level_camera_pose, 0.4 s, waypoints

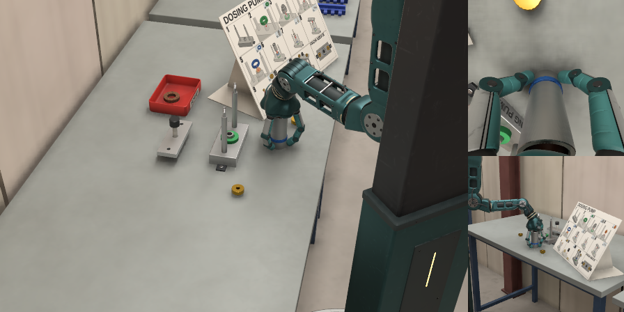R 122 1058 1420, 0 100 0, 36 0 -93, 41, tips 0 -28 153, 24 14 153, -25 15 152. Base. Camera 1075, 0 62 79, 100 -1 0
R531764605500600500536500407041t500500500i500500500m500500500 B500500500

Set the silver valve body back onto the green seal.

R530762605500600500536500407023t500515494i486492493m517490493
